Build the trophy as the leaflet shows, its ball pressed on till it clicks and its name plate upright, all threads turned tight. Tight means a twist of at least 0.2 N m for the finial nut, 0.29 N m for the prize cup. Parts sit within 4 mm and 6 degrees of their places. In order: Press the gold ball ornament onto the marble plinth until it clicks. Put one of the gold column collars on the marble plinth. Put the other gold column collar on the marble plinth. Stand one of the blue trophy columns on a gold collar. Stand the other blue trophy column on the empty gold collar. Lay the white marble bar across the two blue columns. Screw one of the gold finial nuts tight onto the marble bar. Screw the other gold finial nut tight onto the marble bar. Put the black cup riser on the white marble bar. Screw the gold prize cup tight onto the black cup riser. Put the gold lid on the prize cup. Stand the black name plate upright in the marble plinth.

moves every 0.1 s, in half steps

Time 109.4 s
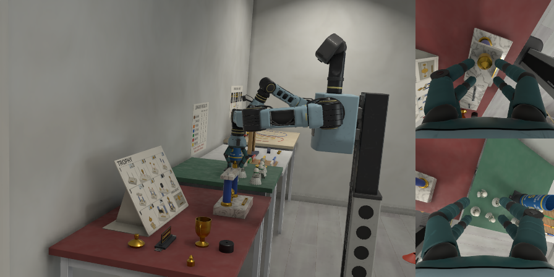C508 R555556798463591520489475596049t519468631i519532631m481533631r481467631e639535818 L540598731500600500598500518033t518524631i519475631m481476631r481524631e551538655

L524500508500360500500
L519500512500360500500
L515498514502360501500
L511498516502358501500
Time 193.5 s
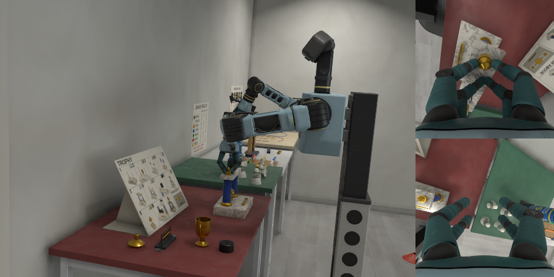C508 R538556781463591520489475596049t519468631i519532631m481533631r481467631e623536800 L530600704500600500400500495017t518517630i519483630m481496630r481505630e532544627

L523498493500640500500
L522498488500640500500
L519498484500642500500
L517498480500642500500
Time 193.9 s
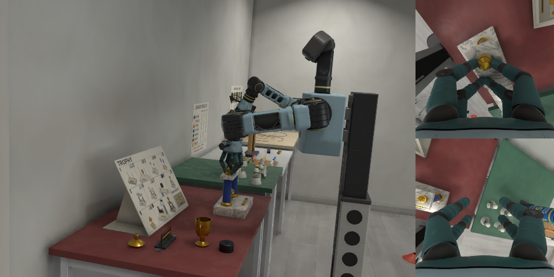C508 R539556781463591520489475596049t519468631i519532631m481533631r481467631e623536800 L534600702500600500430500572017t518516630i519483630m481496630r481505630e531542626

L511496479500640500500
L508496476500640500500
L503498476500640500500
L499498476500642500500
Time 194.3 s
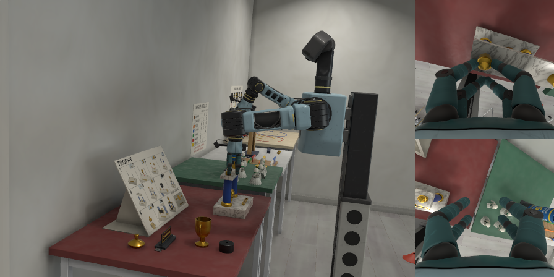C508 R539556781463591520489475596049t519468631i519532631m481533631r481467631e623536800 L535600699500600500507500600017t518516630i519483630m481496630r481505630e531539623

L493496477500642500500
L489496479500642500500
L486496482500640500500
L482498484500640500500
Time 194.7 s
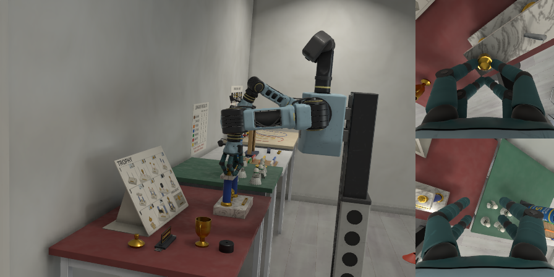C508 R538556781463591520489475596049t519468631i519532631m481533631r481467631e623536800 L533600695500600500579500561017t518516630i519483630m481496630r481505630e530537620

L480498490500636500500
L480496495500630500500
L482496498502616501500
L484496499502600501500
